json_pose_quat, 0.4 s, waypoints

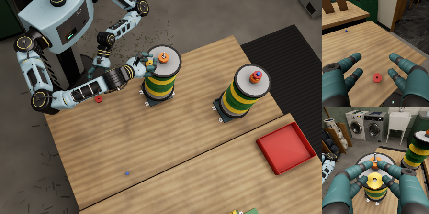R 544 4 453, 18 88 -44, 98 -20 0, 7, tips 19 -13 129, 19 10 128, -19 21 131, -19 -24 131. L 326 -117 168, 35 -79 -50, -91 -40 0, 53, tips 19 35 131, 19 -35 131, -19 -35 131, -19 35 131. Base. Camera 868 -558 1589, -14 34 -93, 82 57 8
{"right": {"position": [0.544, 0.004, 0.453], "rotation": [0.335, -0.659, -0.536, -0.407], "gripper": 0.007, "thumb": [0.019, -0.013, 0.129], "index": [0.019, 0.010, 0.128], "middle": [-0.019, 0.021, 0.131], "ring": [-0.019, -0.024, 0.131]}, "left": {"position": [0.326, -0.117, 0.168], "rotation": [0.273, 0.726, -0.473, 0.419], "gripper": 0.053, "thumb": [0.019, 0.035, 0.131], "index": [0.019, -0.035, 0.131], "middle": [-0.019, -0.035, 0.131], "ring": [-0.019, 0.035, 0.131]}, "base": [0.000, 0.000, 0.000]}

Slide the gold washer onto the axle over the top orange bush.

{"right": {"position": [0.556, 0.053, 0.471], "rotation": [0.342, -0.650, -0.543, -0.406], "middle": [-0.019, 0.011, 0.128], "ring": [-0.019, -0.014, 0.128]}, "left": {"position": [0.317, -0.121, 0.074], "rotation": [0.269, 0.729, -0.468, 0.421], "thumb": [0.019, 0.034, 0.131]}}
